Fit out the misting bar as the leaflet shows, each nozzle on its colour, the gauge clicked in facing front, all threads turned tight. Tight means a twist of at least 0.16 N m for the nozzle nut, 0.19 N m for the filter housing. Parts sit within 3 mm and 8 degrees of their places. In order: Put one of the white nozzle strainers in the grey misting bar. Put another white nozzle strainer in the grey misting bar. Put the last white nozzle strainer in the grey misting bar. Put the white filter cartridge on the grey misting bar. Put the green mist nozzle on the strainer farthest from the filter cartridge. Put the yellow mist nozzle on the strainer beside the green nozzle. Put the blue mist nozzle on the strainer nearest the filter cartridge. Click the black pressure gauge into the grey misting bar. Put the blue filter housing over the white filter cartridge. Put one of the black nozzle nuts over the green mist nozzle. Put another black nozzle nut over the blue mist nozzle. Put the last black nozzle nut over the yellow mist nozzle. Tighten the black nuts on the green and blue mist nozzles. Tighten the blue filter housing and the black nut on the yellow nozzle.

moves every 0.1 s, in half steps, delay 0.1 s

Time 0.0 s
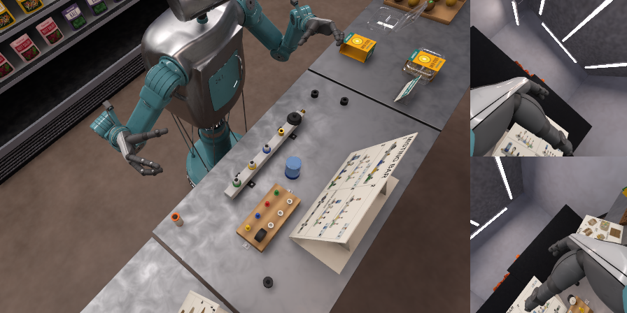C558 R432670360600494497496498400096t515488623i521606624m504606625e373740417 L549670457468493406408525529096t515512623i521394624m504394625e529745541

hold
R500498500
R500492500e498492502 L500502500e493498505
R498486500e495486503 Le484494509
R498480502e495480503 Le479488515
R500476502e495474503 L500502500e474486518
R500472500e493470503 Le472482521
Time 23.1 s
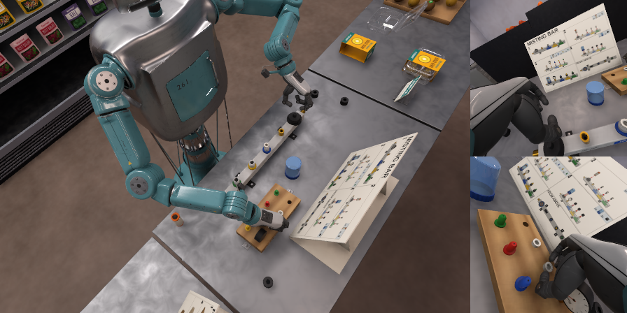C558 R505760334500600500599500483015t517526606i517568607m506544574e411703354 L532722431488596474410501544015t517474606i517432608m507456574e530682527

Ri500495501
Ri500495500
Rt500501500i500495500
Rt500499500i501495500
Rt500499499i500499499
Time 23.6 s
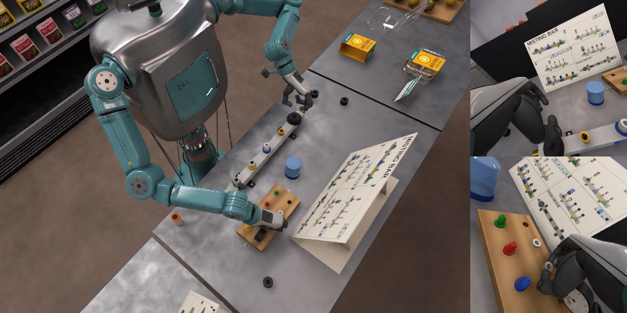C558 R505760334500600500599500483007t517530607i518562608m506544574e411703354 L532722431488596474410501544015t517474606i517432608m507456574e530683527

Rt500502498i500498498m500500497
Rt500504498
Rt501504499i501497500m500500497
Rt500502500i500498500m500500497
Rt500501500m500500497
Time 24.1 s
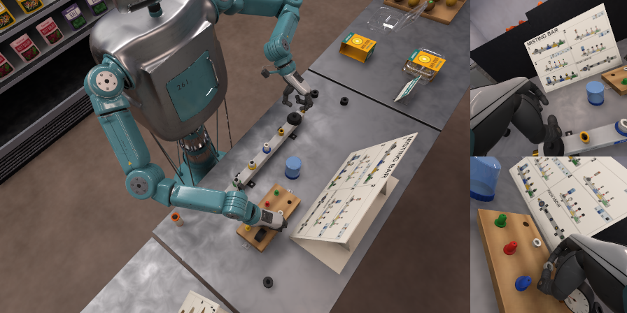C558 R504760334500600500599500483006t518531606i518561607m506544571e411704354 L532722431488596474410501544015t517474606i517432608m507456574e530682527

Rm500500497
R500498498t500502499i500497499m500500497
R500490498m500500497
R500482498m500500497
R500476500t500500499i500498499m500501498
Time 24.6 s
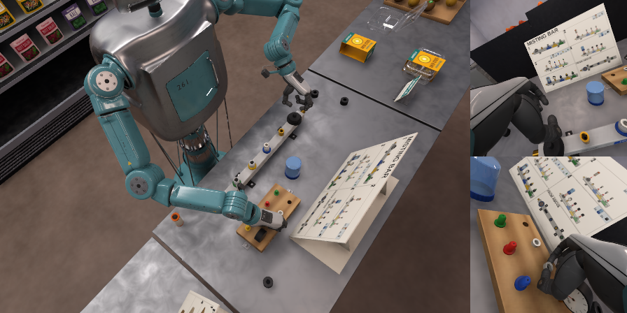C558 R504759334500600500599500483006t518532606i518561608m506544566e411703353 L532722431488596474410501544015t517474606i517432608m507456574e530683527

R502474502m500500501
R502476500
R500476502m500500502
R495472507500502500500
R487468518500504500500
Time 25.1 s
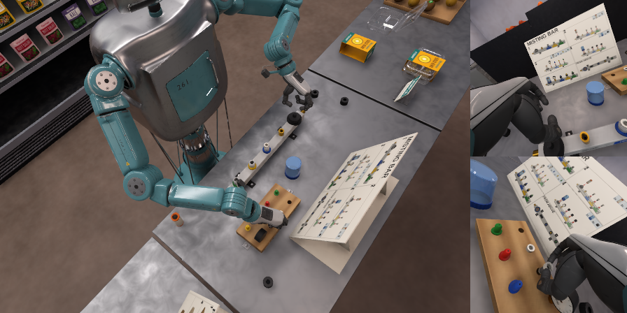C558 R505753334500600500599500483006t518531606i518561608m506544566e410702352 L532722431488596474410501544015t517474606i517432608m507456574e530682527

R476462532500506500500
R465456551500510500500
R452454565500514500500
R444458577500516502500
R439464583500518502500t500501500i501497499
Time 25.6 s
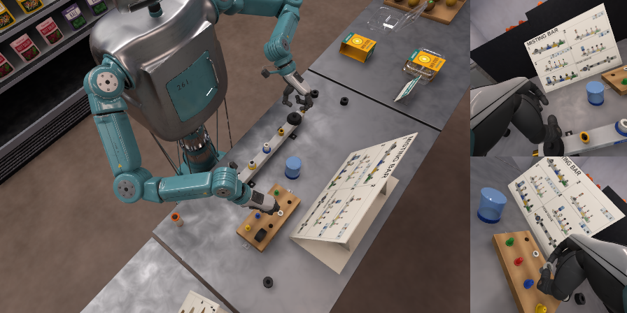C558 R497742345501600500597499475006t518531606i518561608m506544567e401704351 L532722431488596474410501544015t517474606i517432608m507456574e530682527

R438474586502518500500m500500499
R438484586502516500500t500502499i501496498
R441498581500514502500m500500498
R451512569500512502500t500502499m500501497
R467522547
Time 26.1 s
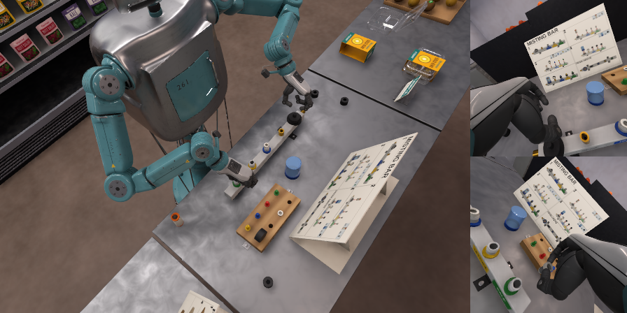C558 R480736367501600499592499461006t518532606i518561608m506544566e391710356 L532722431488596474410501544015t517474606i517432608m507456574e530682527

R484526523502502502500t500501499
R495520507t500500499i500498499m500500501
R500510502m500499502
Rm500499503
Rm500499503
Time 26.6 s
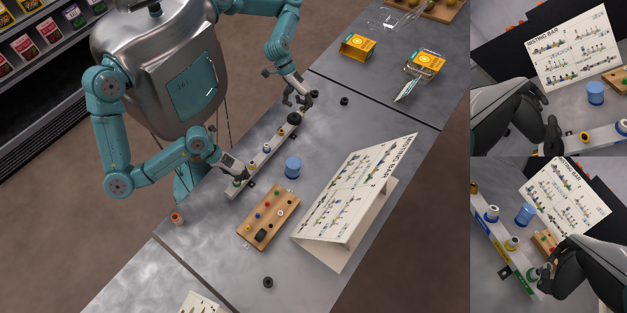C558 R476741373500600500591500458007t518531606i518561607m506545564e388713359 L532722431488596474410501544015t517474606i517432608m507456574e530682527

hold
R500502500498500500500
R500506500496500501500
R500510500496500501500
R500510500496500501500
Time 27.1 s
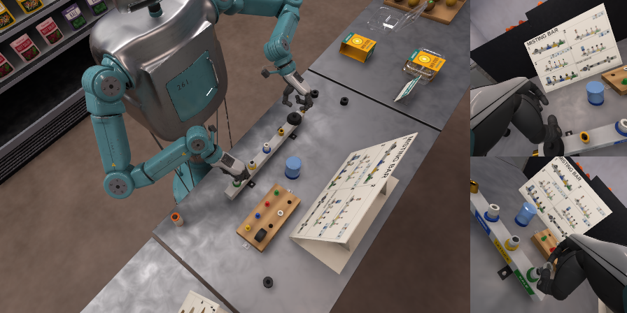C558 R476741374499600499591500458006t518531606i518561607m506544567e388713360 L532722431488596474410501544015t517474606i517432608m507456574e530682527

R500512500
R500512500
R500512500
R500510500
R500510500
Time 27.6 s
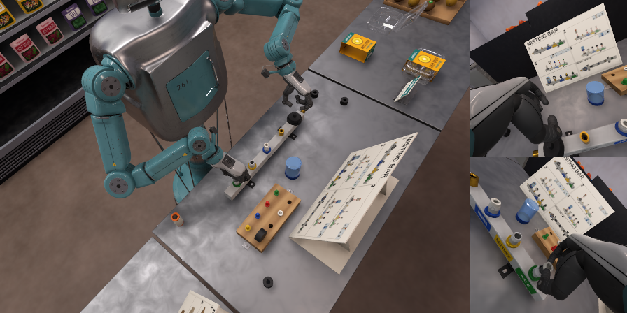C558 R476744373499600497591500458006t518531606i518561607m506544567e387714360 L532722431488596474410501544015t517474606i517432608m507456574e530682527

R500512500
R500512500
R500510500e497498495
R500508500
R500506500
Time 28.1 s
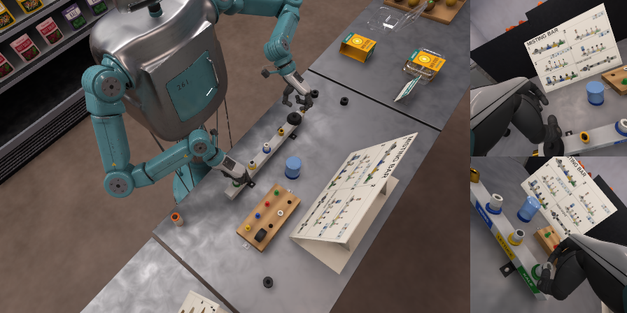C558 R476747374499600497591500458006t518531606i518561607m506544567e387714361 L532722431488596474410501544015t517474606i517432608m507456574e530683527

R500504500
R500502500
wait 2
Ri500499499
Ri500500501
Rt500499500i500501500
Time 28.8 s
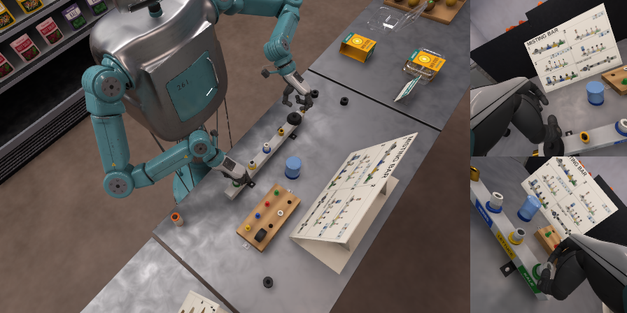C558 R476748373499600497591500458006t518531606i518561607m506544567e386714361 L532722431488596474410501544015t517474606i517432608m507456574e530683527

Rt500498500i500502500
Rt500497501i500502500
Rt500496501i500503500
Rt499496500i499505500m500500503
Rm500500505
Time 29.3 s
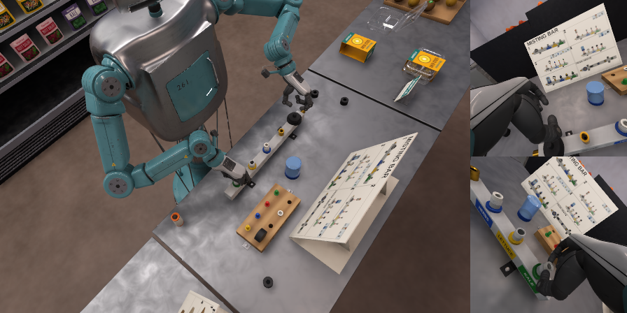C558 R476748373499600497591500458011t518528606i518564608m506544567e386714361 L532722431488596474410501544015t517474606i517432608m507456574e530683527

R500498500m500500505
R500488500m500500504
R502474498
R514466492
R528466481502496500500
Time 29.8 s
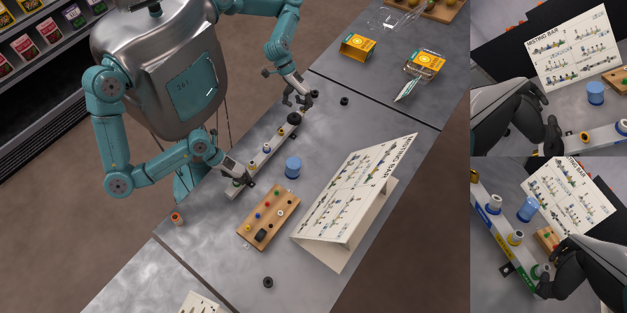C558 R476745373499600497591500458015t517525606i517568607m506544574e387713360 L532722431488596474410501544015t517474606i517432608m507456574e530683527

R549474462502492500500
R568484449502488498500
R575494442502484498500
R576504440502484498500
R574514440502484498500
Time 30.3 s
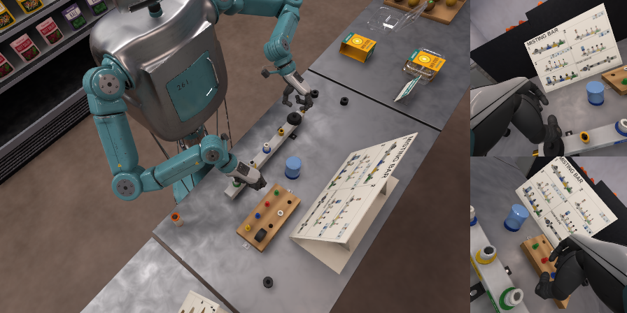C558 R490740363499600498594500466016t517525606i517568608m506544574e398709355 L532722431489596474410501544015t517474606i517432608m507456574e530683527

R573522442500482498500
R571532444500484498500
R566540449502486498500
R549544462500490498500
R531542477
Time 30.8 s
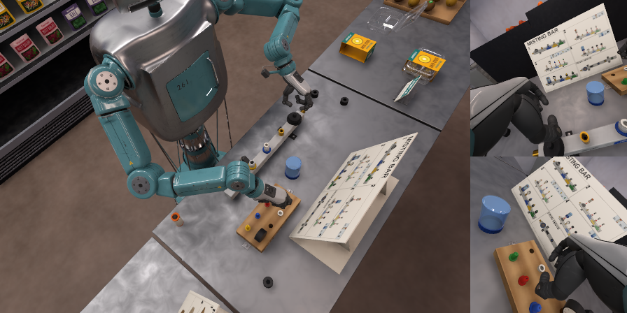C558 R509747348499600501598501480016t517525606i517568608m506544574e414703354 L532722431489596474410501544015t517474606i517432608m507456574e530683527

R514536490500498498500
R503526496
R500514500
R500506500498500500500
hold
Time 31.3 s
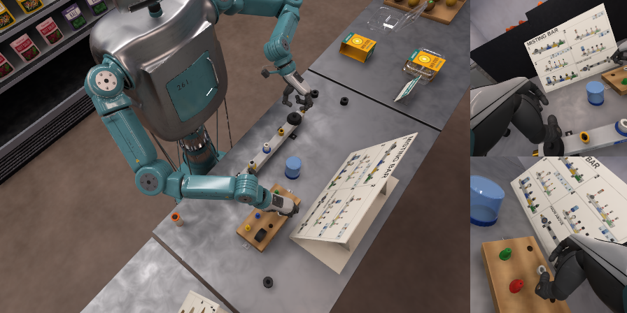C558 R513754345500600501598500482016t517525606i517568608m506544574e418703357 L532722431488596474410501544015t517474606i517432608m507456574e530683527

hold
R500506500
R500514500
R500520502500498502500
R500520500
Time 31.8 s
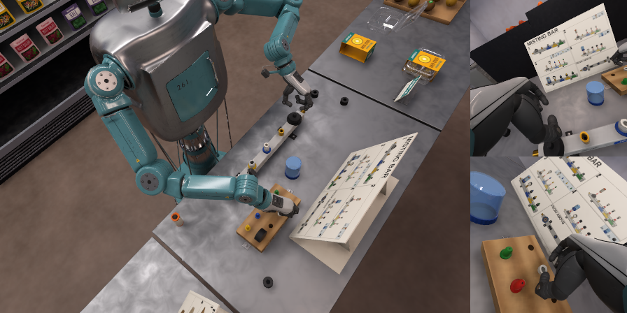C558 R513756345500600500598500482016t517525606i517568608m506544574e418704357 L532722431488596474410501544015t517474606i517432608m507456574e530683527

R500518500
R500514500
R500508500
hold
Ri500501501
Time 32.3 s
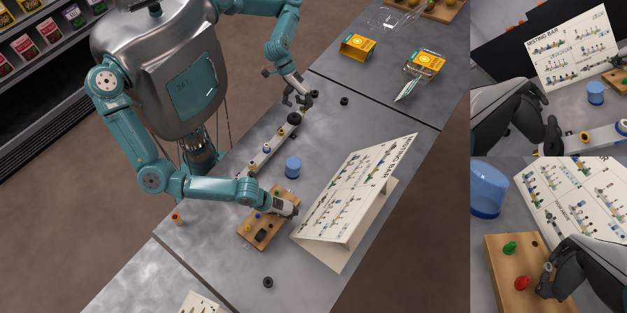C558 R513760345500600500599500483015t517525606i517568607m506544574e419704358 L532722431488596474410501544015t517474606i517432608m507456574e530683527

hold
Rt500502501i500498501
Rt500504501i500496501
Rt500504500i500495500
Rt501504500i501495500
Ri501495500
Ri500496501
